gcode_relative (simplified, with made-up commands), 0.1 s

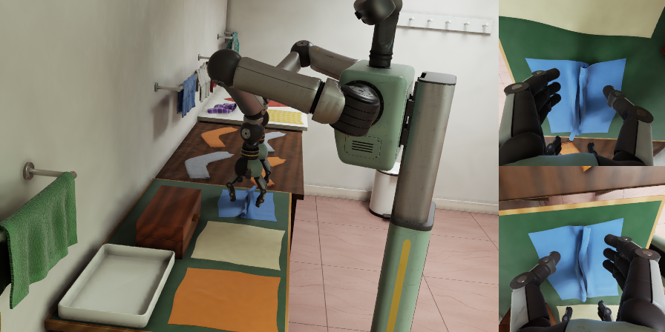R 459 -146 62, 0 1 -100, -96 -27 -1, 68, tips 0 -44 145, 23 42 147, 0 42 147, -23 42 147. L 414 27 60, 0 0 -100, 96 28 0, 67, tips 0 43 145, 23 -42 147, 0 -41 147, -23 -42 147. Base. Camera -126 1535 733, 32 -89 -33, -93 -36 8

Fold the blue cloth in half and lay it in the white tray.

T1 G91 G1 X0.1 Y0.0 Z-1.4 A0.0 B0.0 C0.0 S68.3
T2 G91 G1 X0.0 Y0.0 Z0.0 A0.0 B0.0 C0.0 S66.8
